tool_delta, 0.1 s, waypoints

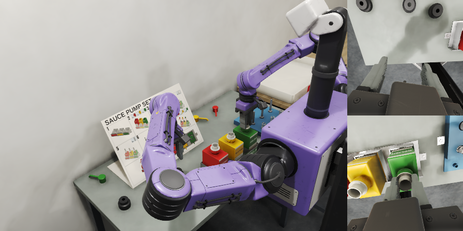R 258 787 1120, 0 100 0, 73 0 68, 26. L -60 705 820, 0 100 0, 87 0 48, 68. Base. Camera 925, -4 54 84, 100 7 0

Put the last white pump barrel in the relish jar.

R500500500500500500511 L500499500500500499500 B500500500
